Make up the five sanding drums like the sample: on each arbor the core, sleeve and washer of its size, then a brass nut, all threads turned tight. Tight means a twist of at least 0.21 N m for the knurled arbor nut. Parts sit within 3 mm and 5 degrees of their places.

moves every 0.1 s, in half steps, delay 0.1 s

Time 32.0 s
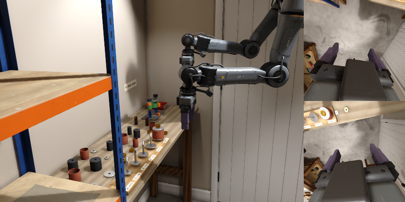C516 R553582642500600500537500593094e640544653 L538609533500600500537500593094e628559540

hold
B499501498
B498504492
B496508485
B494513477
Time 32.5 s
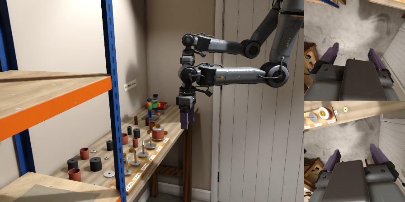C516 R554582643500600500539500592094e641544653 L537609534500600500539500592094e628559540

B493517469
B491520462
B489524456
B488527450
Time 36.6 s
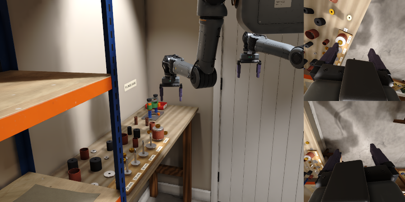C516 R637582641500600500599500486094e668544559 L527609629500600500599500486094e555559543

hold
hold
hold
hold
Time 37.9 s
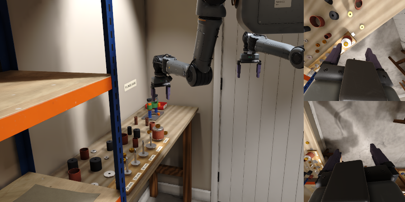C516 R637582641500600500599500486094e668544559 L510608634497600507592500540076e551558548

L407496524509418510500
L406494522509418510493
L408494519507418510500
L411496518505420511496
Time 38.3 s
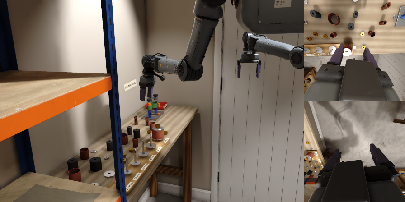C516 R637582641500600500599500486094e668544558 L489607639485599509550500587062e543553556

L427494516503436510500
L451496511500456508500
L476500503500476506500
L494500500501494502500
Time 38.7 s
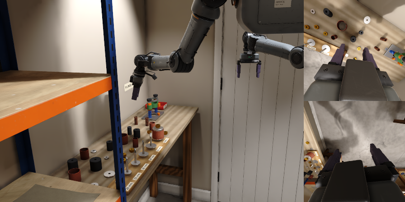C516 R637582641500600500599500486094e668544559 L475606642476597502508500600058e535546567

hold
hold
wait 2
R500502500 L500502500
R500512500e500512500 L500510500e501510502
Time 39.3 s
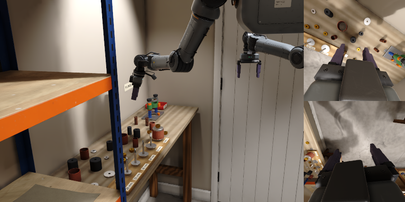C516 R637582641500600500599500486094e668544559 L474607642476597502507500600058e534546567

R500524500e500524500 L501524502e501524502
R499534498e500536500 L502534499e500536500
R500542500e500540500 L500542500e500540500
R500552500e499542498 L500552500e502542501
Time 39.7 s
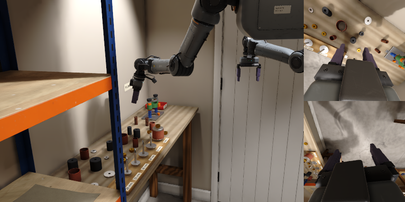C516 R637589641500600500599500486094e668548558 L475613642476597502507500600058e535550568

R500550500e499542498 L500550500e503540503
R500542500e499542498 L500542500e501540502
R500538500e500540500 L498538501e500540500
R500540500e500540500 L500540500e500540500
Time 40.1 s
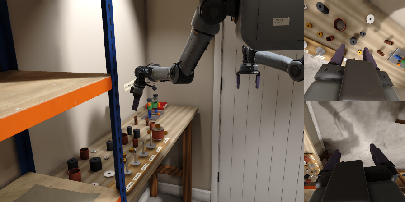C516 R637599641500600500599500486094e668558558 L475623642476597502507500600058e535559568

R500538500e500540500 L500538500e499540498
R500538500e500540500 L500538500e499540498
R500540500e500540500 L498538501e500540500
R500540500e500540500 L500540500e500540500
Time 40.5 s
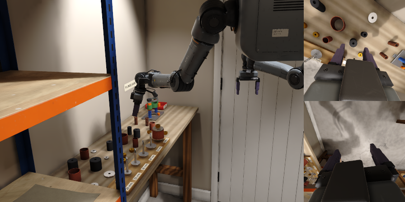C516 R637609641500600500599500486094e668569558 L474633642476597502507500600058e535571568

R500538500e500540500 L500538500e500540500
R500538500e500540500 L500538500e500540500
R500542500e500540500 L500540500e500540500
R500540500e500540500 L500540500e500540500
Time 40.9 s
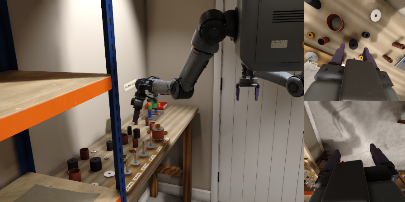C516 R637617641500600500599500486094e668576558 L474641642476597502507500600058e535577568

R500538500e501540502 L500538500e500540500
R500532500e502540501 L500532500e498542499
R500522500e503532503 L500522500e497534497
Re501516502 L500510500e497518497
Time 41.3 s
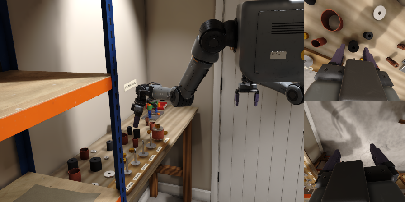C516 R637625641500600500599500486094e668586559 L474649641476597502507500600058e535588568

Le500502500
hold
hold
hold
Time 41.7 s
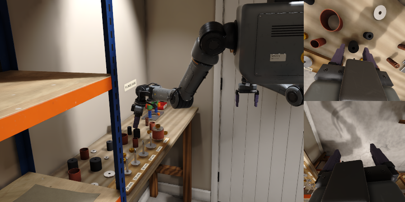C516 R637625641500600500599500486094e668587559 L474649642476597502507500600058e534589568

L502528499
L502556499
R502502499 L504558499
L500544500
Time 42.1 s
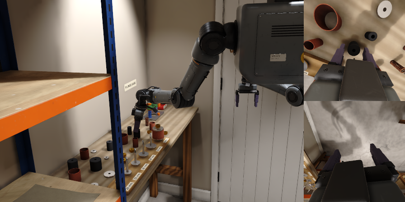C516 R637625641500600500599500486094e668587559 L475657641476597501507500600058e536588569

L500524500
L500506500
hold
L500500500500500500473
L500500500
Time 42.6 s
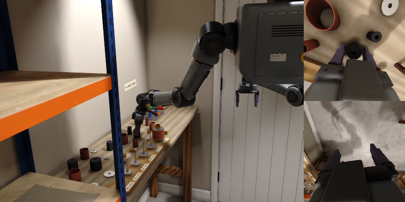C516 R637625641500600500599500486094e668587558 L475662641476597502507500600058e537588570

hold
hold
hold
hold
hold
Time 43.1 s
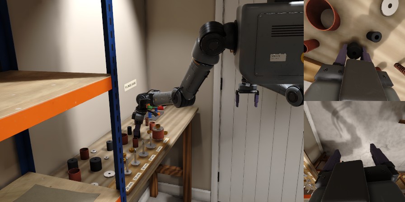C516 R637626641500600500599500486094e668587558 L475662641476597502507500600039e537588570

hold
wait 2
L500476500500498500500
L499454496500496500500
L497454484500492500500
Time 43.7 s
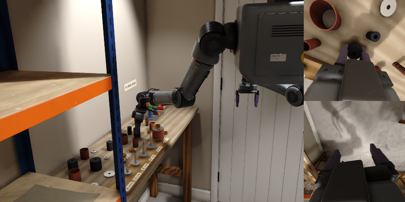C516 R637626641500600500599500486094e668587558 L475658641476597502506500600039e537588570

L500466465500490500500
L503474432500484500500
L502476403500478500500
L502476389498476501500
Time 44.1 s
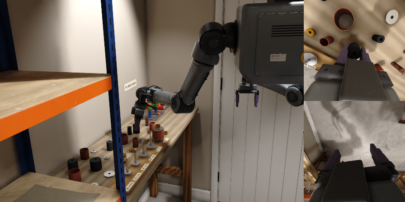C516 R637625641500600500599500486094e668587558 L475649627476597499494499600039e534594555

L502474382498474501500
L502472380499474498500
L502474380499474498500
L502474380498474501500
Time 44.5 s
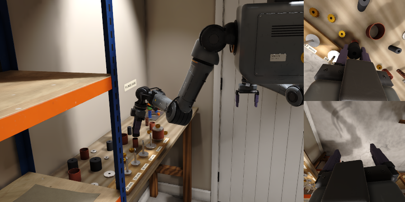C516 R637626641500600500599500486094e668587558 L476644604476597495477499597039e529597537

L502474380498474501500
L502472380499474498500
L502472380499474498500e498478394
L502474380498474501500e515478397
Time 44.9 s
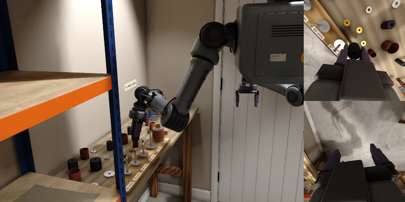C516 R637626641500600500599500486094e668587558 L477638578478597491459499591039e522593512

L502474382498474501500
L503476393498476501500
L502480408498480501500e537486437
L501494439500486500500e542500465
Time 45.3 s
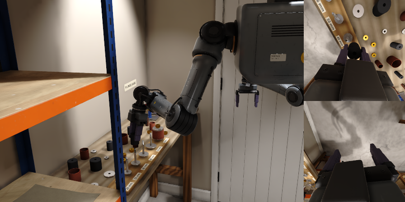C516 R637626641500600500599500486094e668587558 L478632551480597486441500581039e529588488

L501510468e528506488
L499508490498498501500e510502497
L499502498e502500499
hold
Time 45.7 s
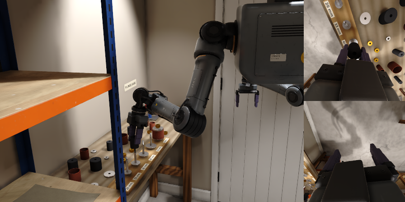C516 R637625641500600500599500486094e668587558 L478633547481597485439500579039e533588486

hold
L500510500
L501522502
L501538502
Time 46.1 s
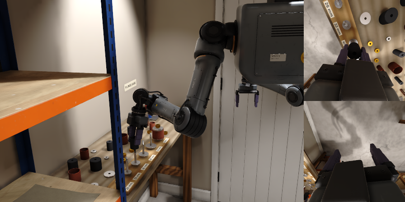C516 R637626641500600500599500486094e668587558 L478636547481597485439500579039e535590488

L500552500
L500562500
L501564502
L501548502
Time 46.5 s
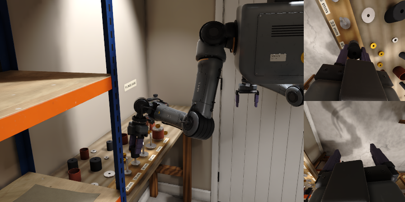C516 R637626641500600500599500486094e668587558 L478647547481597485439500579039e542595493

L500530500
L500514500
L501504502
hold
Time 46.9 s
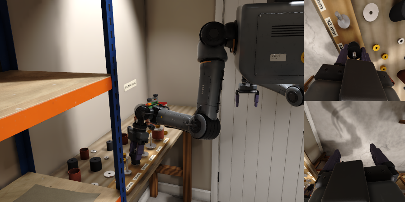C516 R637626641500600500599500486094e668587558 L478653547481597485439500579039e549599500

hold
L500500500502500499515
hold
L500498500500500500500
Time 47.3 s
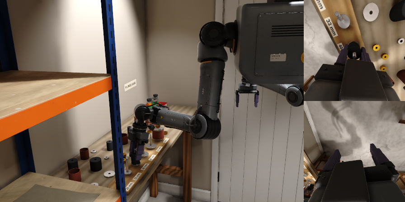C516 R637626641500600500599500486094e668587558 L478653547481597486439500579039e550599500

hold
L498494501
L498472501
L498450499
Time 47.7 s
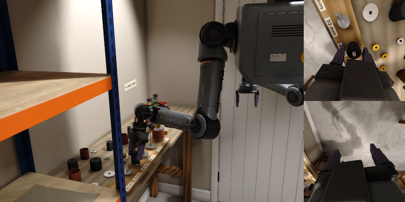C516 R637626641500600500599500486094e668587558 L478652547481597485439500579054e549598500

L487450500501500498500e449476469
L474464504501498498505
L440480508503498497500
L406498507505500494511
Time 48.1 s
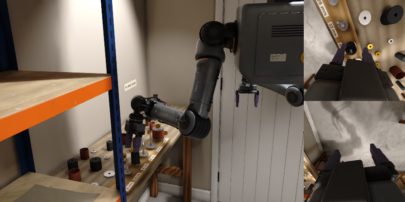C516 R637626641500600500599500486094e668587558 L470642547482597487438499578054e537595497

L386512511505500494500
L380520511503498495516
L380526509503498495500
L386528509503500497500
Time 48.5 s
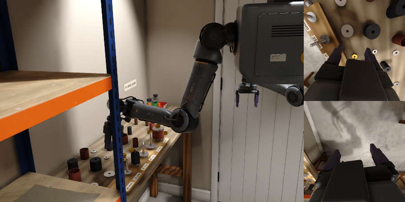C516 R637626641500600500599500486094e668587558 L448645549487599489437500578070e531598516

L412526507503500497500
L441518505
L470510503500500500500
L490504501501500502503
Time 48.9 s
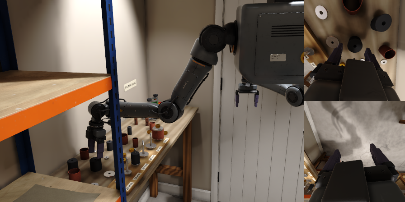C516 R637626641500600500599500486094e668587558 L431650551490599491437500578070e520593536

hold
hold
hold
hold
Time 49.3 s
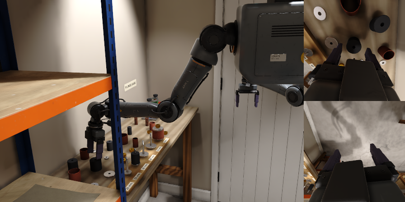C516 R637626641500600500599500486094e668587558 L430650551489599491437500578073e519592537

hold
L502528499
L502552499
L502554501
L500540500500500500500
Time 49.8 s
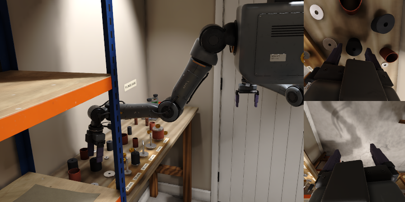C516 R637626641500600500599500486094e668587558 L430656551489599491437500578073e520592540

L498522501
hold
hold
L500498500500500500472
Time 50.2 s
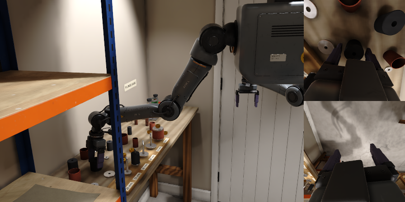C516 R637626641500600500599500486094e668587558 L430661551489599491437500578073e520592542

hold
L500500500
hold
hold
hold
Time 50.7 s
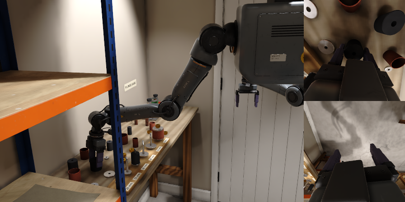C516 R637626641500600500599500486094e668587558 L430661551489599491437500578053e520592542

hold
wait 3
L500474500
L502452499
L512452507
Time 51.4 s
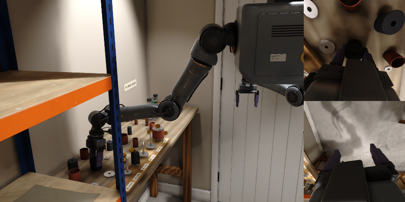C516 R637626641500600500599500486094e668587558 L431659551489599491437500578053e520592542

L533462519
L561466538
L583466553
L596466561
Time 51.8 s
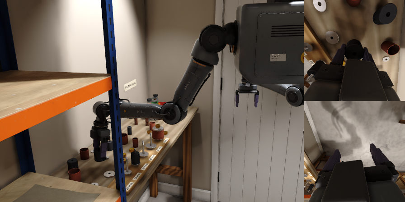C516 R637626641500600500599500486094e668587558 L438650555489599491437500578053e524595534

L599466564
L601464564
L601464564e488490445
L600464562e489490462
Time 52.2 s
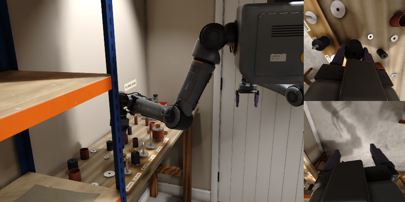C516 R637626641500600500599500486094e668587558 L463641571488599491437500578053e525595517

L600464562499504498500e493492477
L593464560500528500500
L586468558502554499500
L574472551502568499500
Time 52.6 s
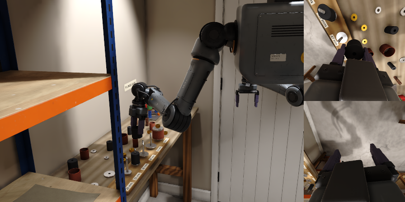C516 R637625641500600500599500486094e668587558 L484633584487599493450500586053e524594513

L561480544500570500500
L538500528500546500500
L517518514500518500500
L506516505
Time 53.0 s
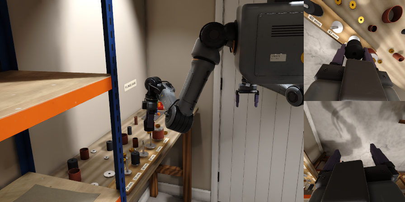C516 R637626641500600500599500486094e668587558 L495631592486599498487500599053e527596514

hold
L498500501500500500500
hold
hold
